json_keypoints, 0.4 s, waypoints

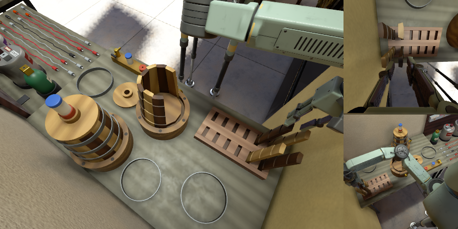R 600 387 230, -1 -8 -100, -17 -98 8, 30. Base. Camera 914 148 652, -41 -19 -89, -41 91 -1
{"arm": {"points": [601.1, 396.1, 349.7, 604.3, 411.2, 228.1, 595.5, 361.9, 232.1]}, "base": [0.0, 0.0, 0.000]}

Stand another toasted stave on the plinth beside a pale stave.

{"arm": {"points": [601.7, 393.6, 304.3, 603.9, 406.4, 182.4, 595.3, 357.2, 187.4]}, "base": [-0.2, 0.0, 0.000]}
